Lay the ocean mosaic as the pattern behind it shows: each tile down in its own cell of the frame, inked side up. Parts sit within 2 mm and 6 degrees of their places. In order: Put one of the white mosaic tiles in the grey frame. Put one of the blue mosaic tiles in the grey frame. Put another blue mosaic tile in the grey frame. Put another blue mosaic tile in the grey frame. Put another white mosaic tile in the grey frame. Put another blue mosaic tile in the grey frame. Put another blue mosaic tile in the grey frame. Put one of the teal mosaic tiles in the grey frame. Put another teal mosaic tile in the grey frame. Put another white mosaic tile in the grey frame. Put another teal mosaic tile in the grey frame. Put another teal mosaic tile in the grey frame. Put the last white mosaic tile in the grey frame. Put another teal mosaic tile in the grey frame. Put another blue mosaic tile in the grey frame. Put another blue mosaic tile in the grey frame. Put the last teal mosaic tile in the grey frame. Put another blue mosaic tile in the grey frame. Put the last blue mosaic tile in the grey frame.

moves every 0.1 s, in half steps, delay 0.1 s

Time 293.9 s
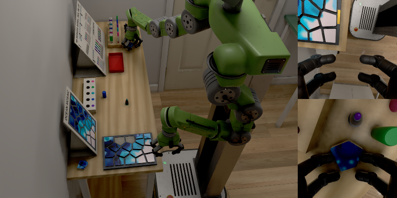C548 R483824649497600498580503559039t518473631i518528630m482519628r482480628e524739587 L530792432500600500598500521040t519528631i518472630m482472631r482528630e602756436

R527498468r500503499
R528498466i500489497
R528498466
R524498471t500506497i500490496m500501500r500499500
R517498479t500505498i500492497m500502501r500498501
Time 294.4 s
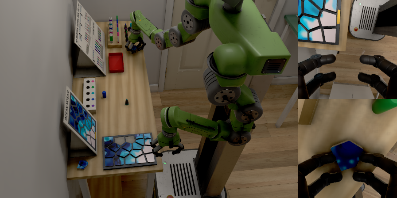C548 R489823641497600499580503559038t518474631i518528631m482517628r482483627e531751577 L530792432500600500598500521040t519528631i518472630m482472631r482528630e602756436

R511498487t500504498i500493498m500503501r500496502
R506500492t500503499i500495499r500498501
R503498497t500501500i500498500m500499500r500501500
Rt500499500i500501500m500499499r500502499
Rr500500499
Rt500498499i500502499m500502499
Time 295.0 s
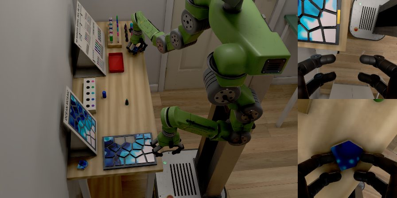C548 R491823639497600498580503559041t518472631i518529631m482518628r482481628e532752575 L530792432500600500598500521040t519528631i518472630m482472631r482528630e602756436

Rt500498499i500502499m500503500r500497499
Rt500495500i500505503m500508501r500492501
Rt500496500i500505504m500511502r500489502
Rt500498500i500502501m500510502
Rr500494502
Ri500500499m500503501
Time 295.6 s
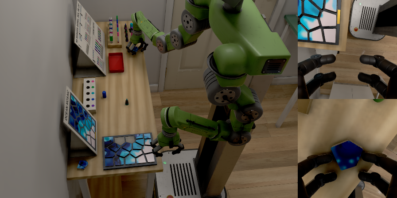C548 R491823639498600498580503560050t518467631i518533633m482530630r482471629e532752575 L530792432500600500598500521040t519528631i518472630m482472631r482528630e602756436

Rr500498501
Ri500500499m500501501
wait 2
R501492498i500499499
R501482498501500498500
R501470498503500497500
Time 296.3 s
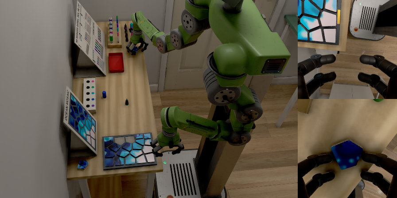C548 R491822639498600499580502559049t518468631i518532631m482532631r482468631e533752575 L530792432500600500598500521040t519528631i518472630m482472631r482528630e602756436

R500460500503498497500
R491460506501486498500
R485466514499474498500
R482470519499468498500
R482472517500470500500
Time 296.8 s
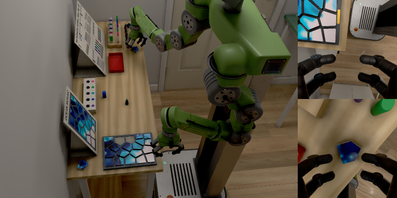C548 R488813642500600500570500571048t518468631i518532631m482532631r482468631e530749577 L530792432500600500598500521040t519528631i518472630m482472631r482528630e602756436

R487476512500476500500
R494482508500484500500
R497488503500492500500
hold
R502498499
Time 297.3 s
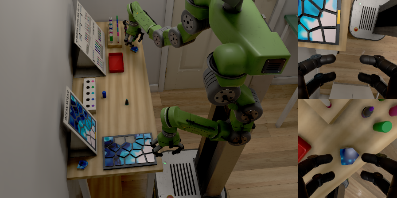C548 R486810644500600500560500580048t518468631i518532631m482532631r482468631e528746579 L530792432500600500598500521040t519528631i518472630m482472631r482528630e602756436

hold
R502500499
R501512498
R503526497501498502500
R504536499
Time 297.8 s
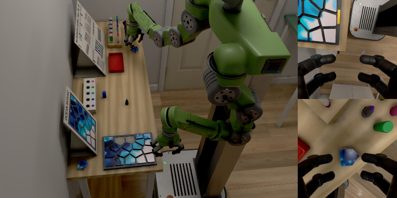C548 R486813644500600500560500580048t518468631i518532631m482532631r482468631e528746580 L530792432500600500598500521040t519528631i518472630m482472631r482528630e602756436

R504540499
R502536499
R501530498
R500518500
R501510498
